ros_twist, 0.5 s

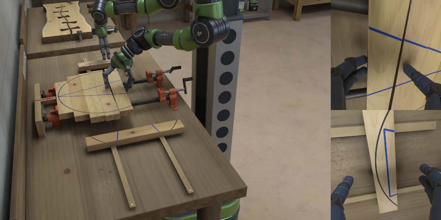R 309 -391 78, 0 15 -99, 1 99 15, 121, tips 0 -70 146, 12 69 147, -12 69 147. L 325 -3 84, 27 -2 -96, 96 -1 27, 65, tips 0 41 145, 12 -41 146, -12 -41 147. Base. Camera 546 1368 799, -26 -81 -52, -95 31 -2

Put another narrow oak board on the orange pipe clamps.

right_twist: {linear: {x: 0.000, y: 0.000, z: 0.000}, angular: {x: 0.00, y: 0.00, z: 0.00}}
right_gripper: {position: 0.121}
right_thumb: {thumb_x: 0.000, thumb_y: 0.000, thumb_z: 0.000}
right_index: {index_x: 0.000, index_y: 0.000, index_z: 0.000}
right_middle: {middle_x: 0.000, middle_y: 0.000, middle_z: 0.000}
left_twist: {linear: {x: 0.001, y: 0.001, z: 0.016}, angular: {x: 0.00, y: 0.00, z: 0.00}}
left_gripper: {position: 0.072}
left_thumb: {thumb_x: 0.000, thumb_y: 0.018, thumb_z: 0.000}
left_index: {index_x: 0.000, index_y: -0.016, index_z: 0.000}
left_middle: {middle_x: 0.000, middle_y: -0.016, middle_z: 0.000}
cmd_vel: {linear: {x: 0.000, y: 0.000}, angular: {z: 0.000}}
